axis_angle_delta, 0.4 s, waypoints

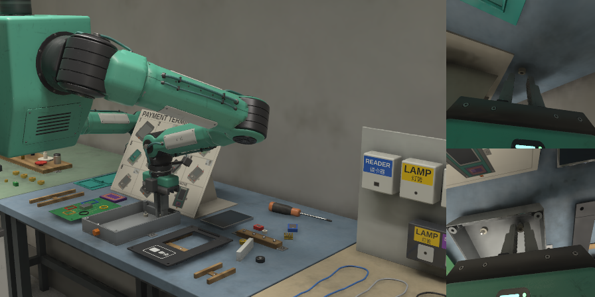R 447 -28 32, 1 0 -100, 0 -100 0, 13. L 755 315 28, 13 -57 -81, 97 23 0, 23. Base. Camera -654 -1344 638, 70 68 -23, 70 -72 0

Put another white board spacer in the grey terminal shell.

right position: -0.2 0.0 -0.1; gripper: 0.0
left position: 0.0 0.0 0.0
base: 0.0 0.0 0.0
